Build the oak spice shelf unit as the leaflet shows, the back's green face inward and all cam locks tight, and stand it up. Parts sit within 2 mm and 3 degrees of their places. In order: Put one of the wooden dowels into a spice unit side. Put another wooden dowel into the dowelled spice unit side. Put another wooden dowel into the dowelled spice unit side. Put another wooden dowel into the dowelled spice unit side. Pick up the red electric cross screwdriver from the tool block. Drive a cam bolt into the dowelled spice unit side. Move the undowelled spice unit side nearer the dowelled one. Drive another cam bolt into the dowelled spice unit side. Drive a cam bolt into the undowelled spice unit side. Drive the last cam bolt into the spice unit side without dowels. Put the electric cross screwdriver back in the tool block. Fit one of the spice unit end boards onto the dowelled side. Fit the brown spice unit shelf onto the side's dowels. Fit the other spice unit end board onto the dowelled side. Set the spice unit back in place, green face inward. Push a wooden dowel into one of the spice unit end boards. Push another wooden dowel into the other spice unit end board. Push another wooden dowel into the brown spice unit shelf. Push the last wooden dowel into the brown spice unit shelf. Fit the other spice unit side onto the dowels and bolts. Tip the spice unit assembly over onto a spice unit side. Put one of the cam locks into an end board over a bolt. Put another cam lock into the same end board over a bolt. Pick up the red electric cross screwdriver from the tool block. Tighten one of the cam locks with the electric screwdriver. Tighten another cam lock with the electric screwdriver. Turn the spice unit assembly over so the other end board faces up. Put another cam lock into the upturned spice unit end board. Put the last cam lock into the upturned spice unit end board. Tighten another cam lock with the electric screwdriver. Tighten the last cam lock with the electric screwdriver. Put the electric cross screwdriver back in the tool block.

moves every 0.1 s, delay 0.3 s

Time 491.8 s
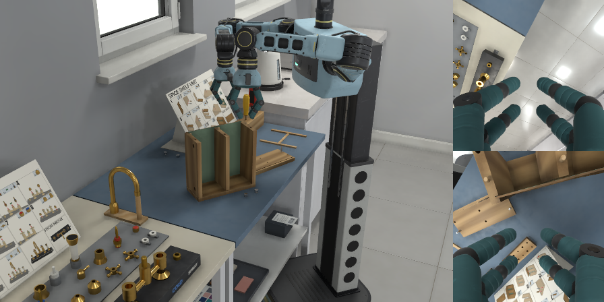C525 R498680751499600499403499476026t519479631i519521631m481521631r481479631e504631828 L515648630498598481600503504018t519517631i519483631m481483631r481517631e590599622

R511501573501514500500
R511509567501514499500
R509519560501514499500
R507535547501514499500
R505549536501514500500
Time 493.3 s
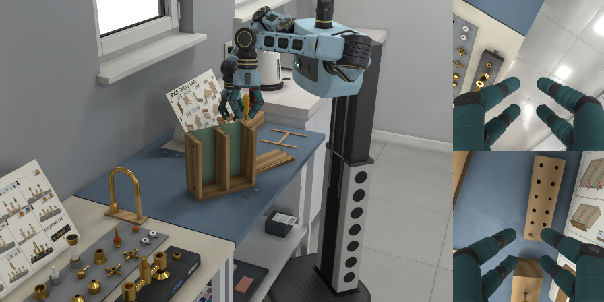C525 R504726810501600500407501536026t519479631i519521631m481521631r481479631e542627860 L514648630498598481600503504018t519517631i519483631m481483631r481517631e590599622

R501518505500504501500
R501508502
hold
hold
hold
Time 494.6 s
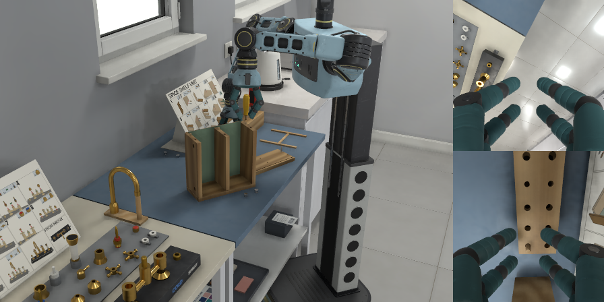C525 R504745815500600500412500548026t519479631i519521631m481521631r481479631e535634857 L514648630498598481600503504018t519517631i519483631m481483631r481517631e590599622

R502509500t500513495i500481493m500481493r500519493
R502513500t500505499i500493498m500493498r500507498
R501514500t500514495i500480491m500479491r500521491
R501513500t500499501i500500501m500500501r500500501
R501512500t500508498i500488496m500488496r500512496
R501508500t500493503i500511505m500510504r500490504
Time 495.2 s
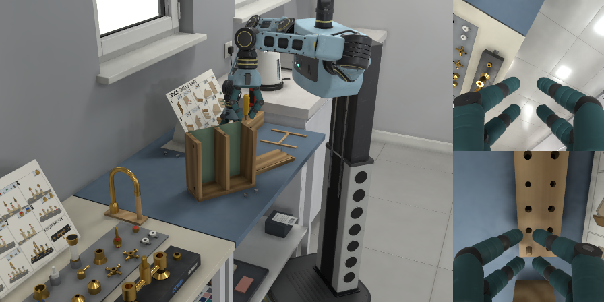C525 R505748815500600500412500548006t519488628i519510628m481510628r481490628e534636857 L514648630498598481600503504018t519517631i519483631m481483631r481517631e590599622

Rm500511504r500489504
Rm500513505r500487505
Rt500497501m500508503
Rm500502501r500498501
Rr500501499
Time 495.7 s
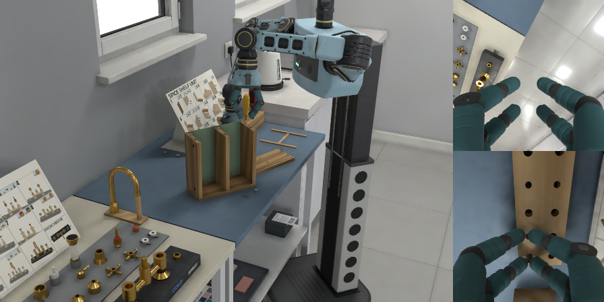C525 R505752815500600500412500548007t519487630i519510629m481511629r481489629e532638855 L515648630498598481600503504018t519517631i519483631m481483631r481517631e590599622

Rr500502499
hold
Rm500499499
hold
Rt500504500i500496500m500494499r500505500
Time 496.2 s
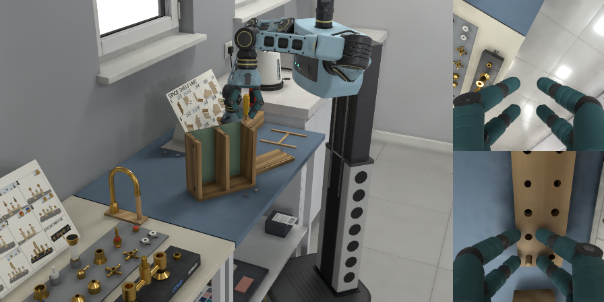C525 R505752815500600500412500548015t519484631i519515631m481517632r481483631e532638855 L514648630498598481600503504018t519517631i519483631m481483631r481517631e590599622

Rm500495500
Rt500505500i500496500
Rt500505500i500496500m500496500r500505500
Rt500505500i500496500m500496500r500505500
Rt500505500i500496500m500495500
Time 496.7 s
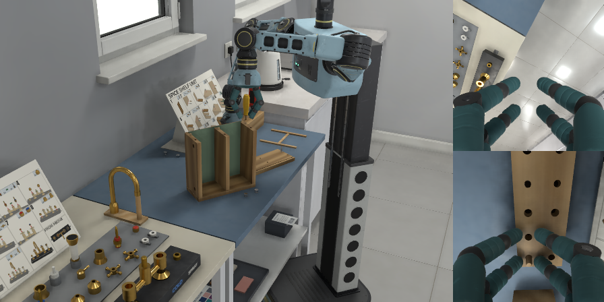C525 R504752815500600500412500548010t519487631i519513631m481513631r481486631e532638855 L514648630498598481600503504018t519517631i519483631m481483631r481517631e590599622

Rt500505500i500496500m500501500r500499500
Rt500503500i500496500
R501497500t500501500i500499500m500496499r500504499
R501491500t500502498i500496497m500492497r500508497
R501482500i500496497
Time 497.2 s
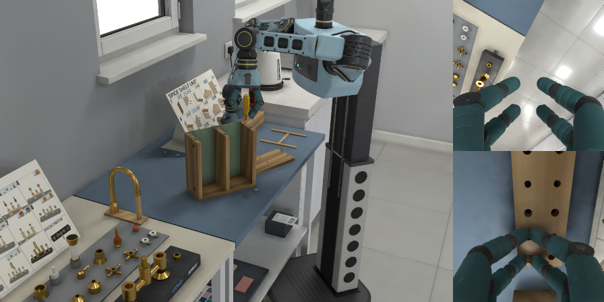C525 R504752815500600500412500548000t519494631i519508631m481511632r481489632e532638855 L514648630498598481600503504018t519517631i519483631m481483631r481517631e590599622

R501473500t500503499i500495498m500493498
R500463494500498500500t500503499m500493498r500507498
R497453484500496500500
R494444473500494500500
R492439465500492500500
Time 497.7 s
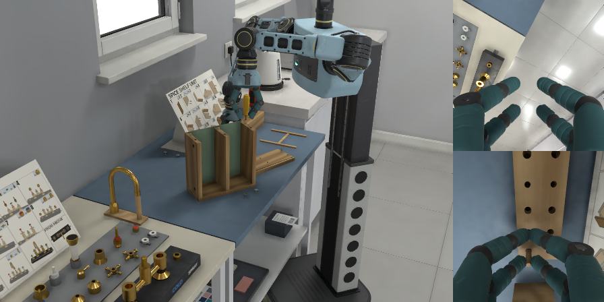C525 R504747815500600500412500548000t519494630i519508630m481510631r481490631e535635857 L514648630498598481600503504018t519517631i519483631m481483631r481517631e590599622

R491437461500491499500
R491437460500490499500
R491437459500490499500
R491436459500490500500
R491436459500490500500
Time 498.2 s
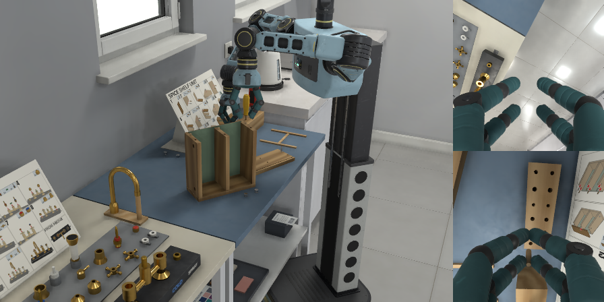C525 R502724804499600500409499541000t519495631i519508631m481510632r481490632e538629859 L514648630498598481600503504018t519517631i519483631m481483631r481517631e590599622

R491436458500490500500t500502499i500496498
R491436458500490499500e462501477
R491436458500490499500
R491436459500489499500
R491436459500489500500
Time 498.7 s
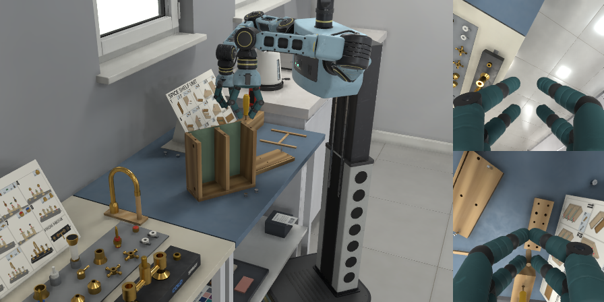C525 R498697787499600500404499527000t519495631i519508631m481510632r481490632e531630855 L514648630498598481600503504018t519517631i519483631m481483631r481517631e590599622

R491435459500490500500
R491435458500490500500
R492435458500490500500e465474453
R492436458500490500500e473459456
R492436459500490500500e482446457
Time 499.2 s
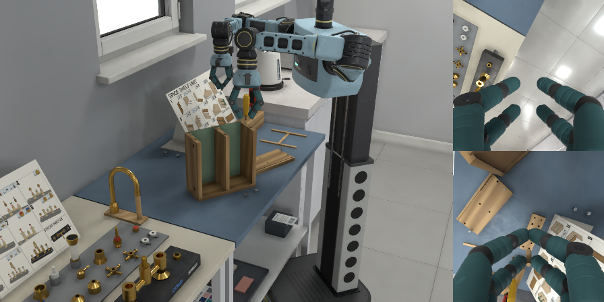C525 R493671770500600500401500512000t519494631i519507631m481510632r481490632e514628842 L514648630498598480600503504018t519517631i519483631m481483631r481517631e590599622

R492435460500490500500t500502499i500497498e491438457
R492436460500490500500e499437457
R492438461499491501500e504442456
R494448463499491501500e507453458
R496463466499491501500e506467461
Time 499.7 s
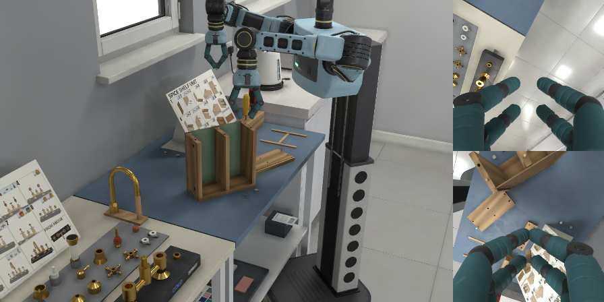C525 R489644752501600501400501498000t519494631i519507630m481510632r481490632e503611823 L514649630498598480600503504018t519517631i519483631m481483631r481517631e590599622

R500487468499491501500e502483468
R504512470499491501500
R509535471499491500500
R512552471499491500500
R514561470499491500500
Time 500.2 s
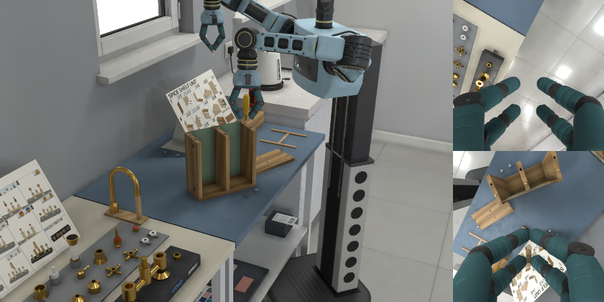C525 R487624736500600501401500484000t519495631i519508630m481510632r481490632e505593806 L515649630498598481600503504018t519517631i519483631m481483631r481517631e590599622

R516566469499490500500
R517567469499490500500
R517568469499490500500
R516568469499490500500
R516568469499490500500
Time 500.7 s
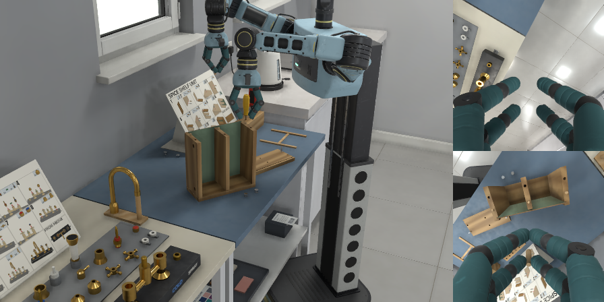C525 R491644723500600501404500471000t519495631i519508630m481510632r481490632e501599798 L514648630498598481600503504018t519517631i519483631m481483631r481517631e590599622

R515563471499491500500
R514556475499492501500
R511545482498494501500
R508534490
R505526496499498500500
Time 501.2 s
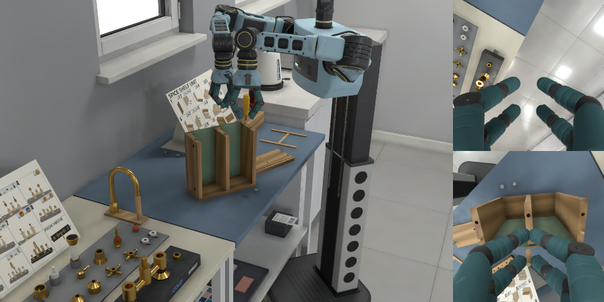C525 R497673709501600501409501458000t519495631i519508630m481510632r481490632e498611785 L514649629498598481600503504018t519517631i519483631m481483631r481517631e590599622

R502521500499499500500
R501515501
R501509502
hold
hold
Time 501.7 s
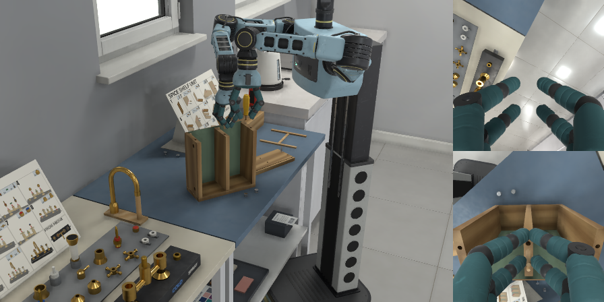C525 R500688703500600501412500452000t519495631i519508630m481510632r481490632e498618779 L515648630498598481600503504018t519517631i519483631m481483631r481517631e590599622

hold
hold
hold
R500499502
hold
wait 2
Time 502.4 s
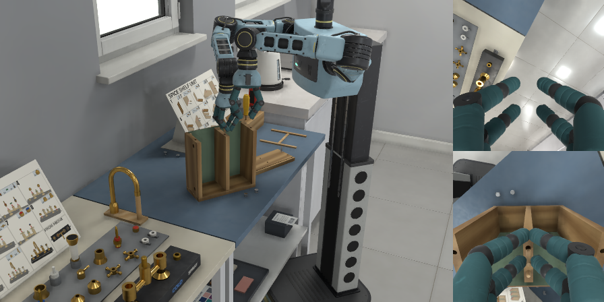C525 R500690704500600500412500452000t519495631i519508630m481510632r481490632e498620779 L514649630498598481600503504018t519517631i519483631m481483631r481517631e590599622

R501502503
R501504503
R501505503
R501505503
hold
hold
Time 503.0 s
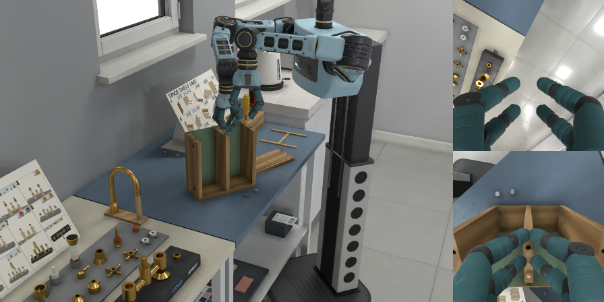C525 R500691704500600500412500452000t519495631i519508630m481510632r481490632e498620779 L514649629498598481600503504018t519517631i519483631m481483631r481517631e590599622

R501500502
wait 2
R501501502
R501503501
R501504501
R500505501
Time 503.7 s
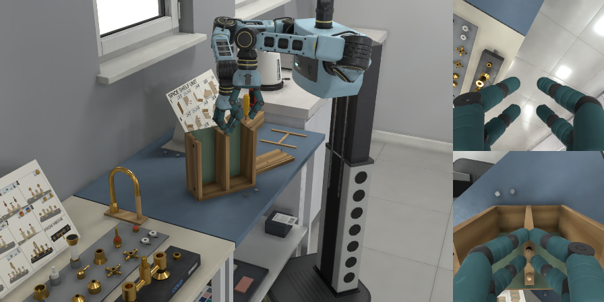C525 R500692704500600500412500452000t519495631i519508630m481510632r481490632e498620779 L514649629498598481600503504018t519517631i519483631m481483631r481517631e590599622

hold
R500503502
hold
hold
hold
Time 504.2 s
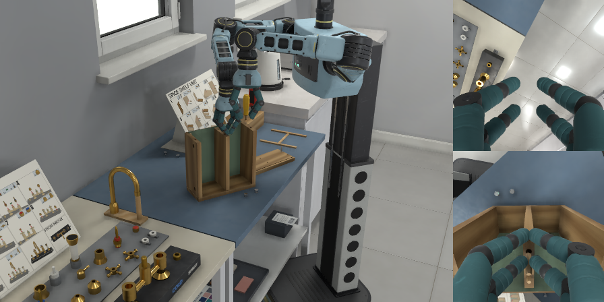C525 R500694704500600500412500452000t519495631i519508630m481507631r481493631e498621779 L515649629498598481600503504018t519517631i519483631m481483631r481517631e590599622

hold
hold
R501492501 L500496504501495501500t500501500i500499500m500499500r500501500
R501483501 L498492506503490502500
R501474502 L496486509505482503500
R500468503 L495481511507475505500
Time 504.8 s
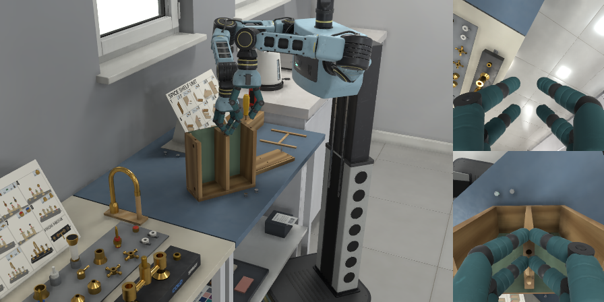C525 R500694704500600500412500452000t519495631i519508630m481507631r481493631e498621779 L515648629498598481600503504018t519517631i519483631m481483631r481517631e590599622

R498465508 L494477514508468506500
R495465515 L493475514509464507500
R488469529 L493474514510463507500e496489506
R480473544 L493473514511463506500e497489506
R474476556 L494473514511462505500e497489507
